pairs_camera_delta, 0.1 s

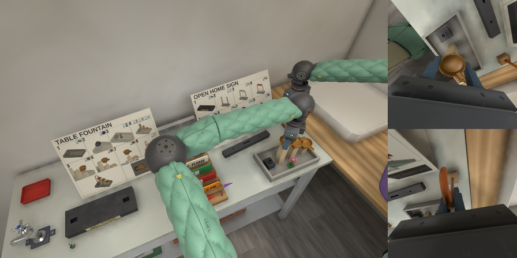R 488 -106 1091, 9 68 72, 92 -33 19, 9. L 389 51 923, 8 65 75, 39 -72 58, 56. Camera 924, -8 -66 -75

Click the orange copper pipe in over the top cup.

R: position x=+0 y=+0 z=+0 rotation rx=-0.1 ry=+0.0 rz=+0.0 grip=-9 | L: position x=+0 y=+2 z=+2 rotation rx=-0.1 ry=+0.0 rz=+0.0 grip=+12
